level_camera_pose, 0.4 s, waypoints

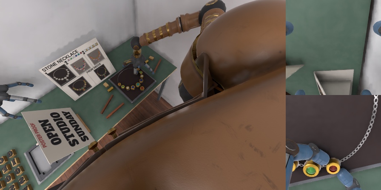R -40 786 586, 0 100 0, 29 0 96, 27, tips 0 -23 162, 138 0 164, 0 24 162, -137 0 165. L -759 643 238, 15 98 14, -99 13 10, 190, tips 0 105 179, 105 0 179, 0 -105 179, -105 0 179. Base. Camera 811, 0 92 40, 100 0 0
R490696397500600500529500596027t500500500i500500500m500500500r500500500 L310661310515598514401513510190t500500500i500500500m500500500r500500500 B500500500

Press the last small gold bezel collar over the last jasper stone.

R490696397500600500528500596028t500501500i508500493r492500494 L310661309515598514401513510190i500500501m500500501r500500501
